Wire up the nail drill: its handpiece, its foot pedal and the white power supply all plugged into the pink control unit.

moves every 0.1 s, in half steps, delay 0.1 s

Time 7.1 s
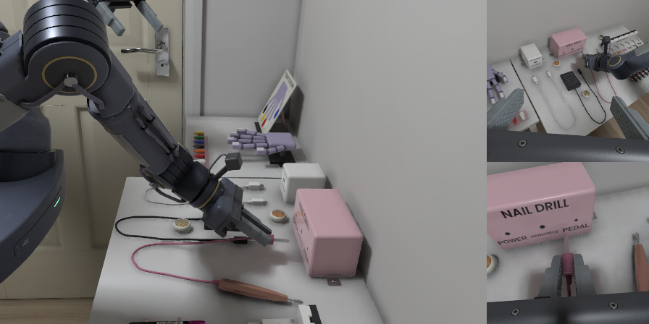C527 R521633434580560499499500400014e451538390 L449556503567561458451493413110e332522517

R522500521502486499500
R514500506
hold
R497496499500500500500
R497496499
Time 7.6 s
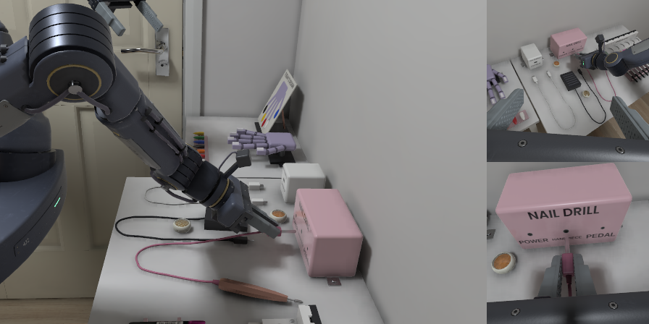C527 R525634440580559509511500401014e452540390 L449556503567561458451493413110e332522517

hold
hold
R504500500
R511500499
R511500499
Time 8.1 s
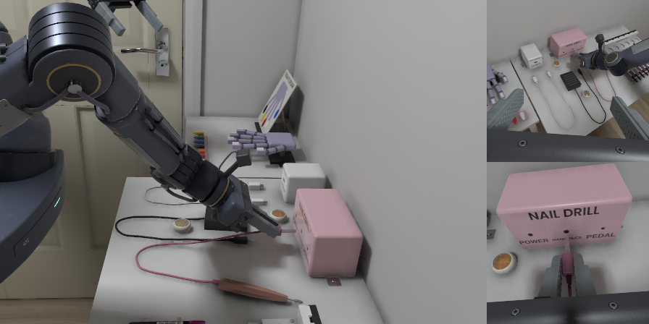C527 R525633440580560509511500401014e452540390 L449556503567561458451493413110e332522517

R509498500
R507498501
R509498500
R512498501
R513498500
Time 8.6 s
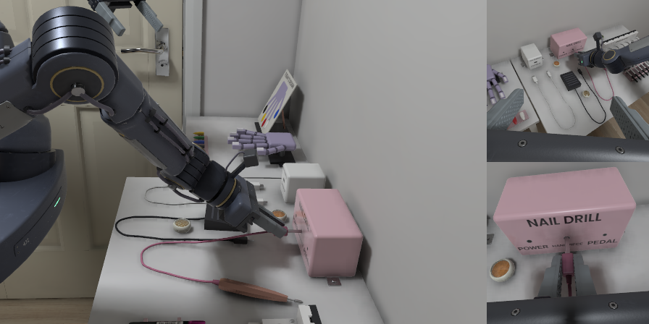C527 R528634440580560509511500401014e453541391 L449556503567561458451493413110e332522517

R509498500
hold
hold
R513498500
R526498503
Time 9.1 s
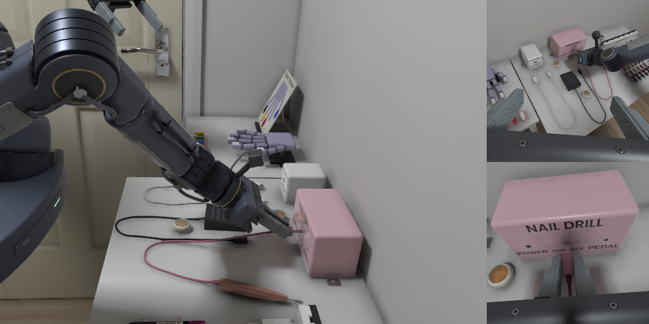C527 R530634440580560509511500401014e453541391 L449556503567561458451493413110e332522517

R532498502499500498500
R530498503
R535498503
R532498502
R528498502
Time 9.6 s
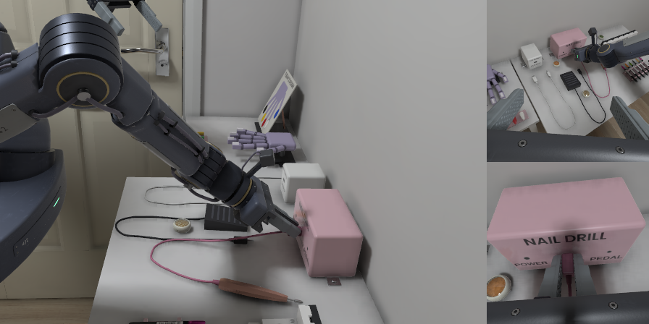C527 R535634441579560508511500401014e454543393 L449555503567561458451493413110e332522517

hold
hold
R516498501
R506498499
R502498499
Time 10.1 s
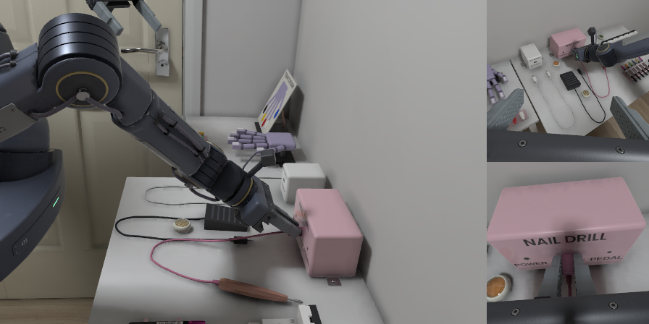C527 R535634441579561508511500401014e454543393 L448555503567561458451493413110e332522517

R497498499
hold
hold
hold
hold
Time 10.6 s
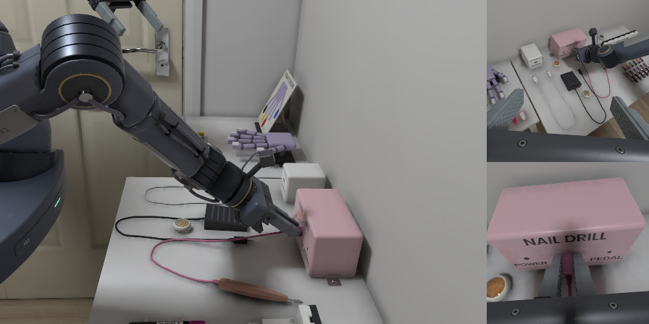C527 R535634441580560508511500401014e454543392 L449556503567561458452493413110e332522517

hold
R496498500
hold
hold
R495496498500500500514
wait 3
